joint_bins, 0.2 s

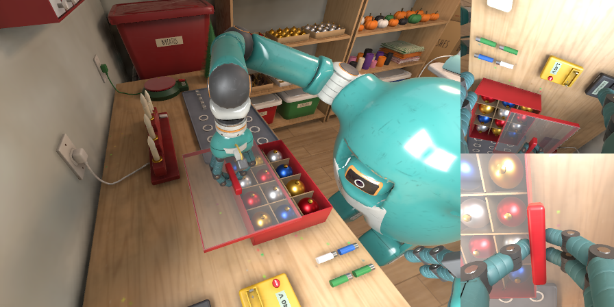R joints 131 55 -79 100 111 -94 74, 474 -70 136, -1 -1 -100, 100 0 -1, 11, tips 0 -13 145, 12 14 146, -12 14 147. L joints 39 132 12 117 -36 78 57, 370 252 221, 9 -25 -97, 95 33 1, 126, tips 0 75 145, 12 -74 147, -12 -74 147. Torso joints 383. Base. Camera 570 253 534, -20 -70 -69, -95 30 -4

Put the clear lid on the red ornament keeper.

130 139 132 163 136 132 154 0 128 128 128 128 128 128 128 128 128 127 128 128 128 128 127 128 255 128 128 128 128 128 128 128 128 128 129 128 128 128
